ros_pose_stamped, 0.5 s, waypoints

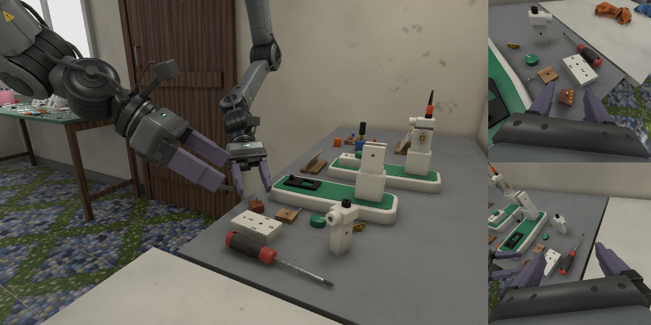R 282 -289 979, 71 40 -57, 49 -87 0, 94. L 237 -84 857, 56 -59 -57, -73 -69 0, 56. Base. Camera 530 -627 1127, -48 82 -32, 87 50 -2
right_pose: {position: {x: 0.2821, y: -0.2890, z: 0.9792}, orientation: {x: -0.858, y: -0.225, z: -0.446, w: 0.116}}
right_gripper: {position: 0.0940}
left_pose: {position: {x: 0.2370, y: -0.0842, z: 0.8572}, orientation: {x: 0.815, y: -0.351, z: 0.424, w: 0.182}}
left_gripper: {position: 0.0561}
base: {forward: 0.0000, left: 0.0000, turn_left: 0.000}

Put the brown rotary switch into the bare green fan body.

right_pose: {position: {x: 0.2822, y: -0.2890, z: 0.9793}, orientation: {x: -0.858, y: -0.225, z: -0.446, w: 0.116}}
left_pose: {position: {x: 0.2443, y: -0.0876, z: 0.8399}, orientation: {x: 0.815, y: -0.351, z: 0.424, w: 0.182}}
left_gripper: {position: 0.0481}
base: {forward: -0.0001, left: 0.0001, turn_left: 0.000}
